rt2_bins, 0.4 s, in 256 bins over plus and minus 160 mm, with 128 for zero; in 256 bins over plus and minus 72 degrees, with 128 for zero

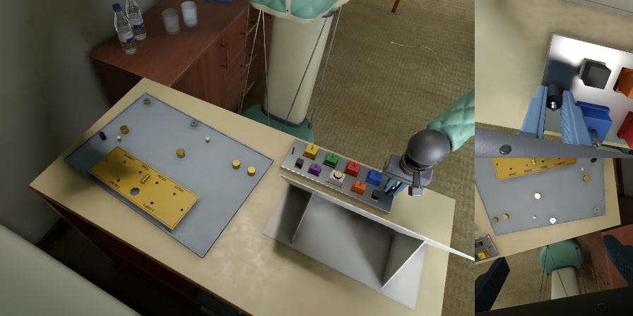R 736 -80 1365, 0 0 -100, 0 -100 0, 110. L 556 619 864, 0 0 -100, 6 -100 0, 17. Camera 1184 457 1660, -49 -30 -82, -53 85 1

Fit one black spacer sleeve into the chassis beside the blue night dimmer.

0 128 128 128 128 128 128 0 128 128 128 128 128 128 182
